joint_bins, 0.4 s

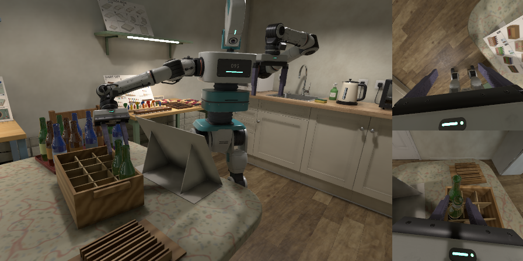R joints 89 22 111 70 125 87 -114, 518 -611 929, 67 18 -72, 25 -97 -1, 52. L joints 116 17 -94 87 -65 95 -109, 439 37 1129, 0 0 -100, 0 -100 0, 128. Torso joints 399. Base. Camera 1362 -559 1250, -92 27 -28, 27 96 4

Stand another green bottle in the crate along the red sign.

131 127 125 130 126 130 129 103 128 128 128 128 128 128 128 255 128 128 128 128
